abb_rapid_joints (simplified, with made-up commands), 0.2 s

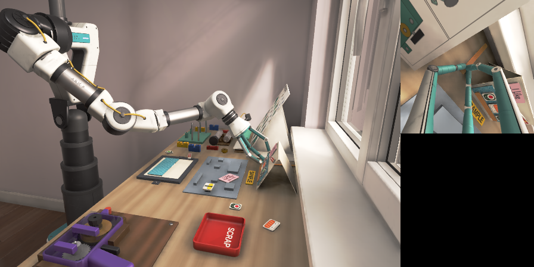R joints 42 -16 -55 58 -9 -66 113, 739 200 15, 67 9 -74, 48 -81 34, 1, tips 0 -9 198, 1 1 196, -6 8 199. Torso joints 332. Base. Camera 871 -794 395, -36 89 -27, 93 38 -1
MoveAbsJ [42.5,-15.7,-54.7,58.1,-9.1,-65.8,113.1], v10, fine, tool0;
g_MoveTo 0.9;
Set_thumb [0.0,-9.3,198.2];
Set_index [1.0,0.6,196.0];
Set_middle [-6.4,7.9,198.8];
Set_torso [332.2];
Set_base [0.0,0.0,0.0];

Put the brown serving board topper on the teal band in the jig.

MoveAbsJ [42.6,-15.7,-54.7,58.2,-9.0,-66.0,112.9], v10, fine, tool0;
g_MoveTo 0.0;
Set_thumb [0.0,-1.1,195.8];
Set_index [-2.8,-1.7,194.3];
Set_middle [4.3,-2.3,193.9];
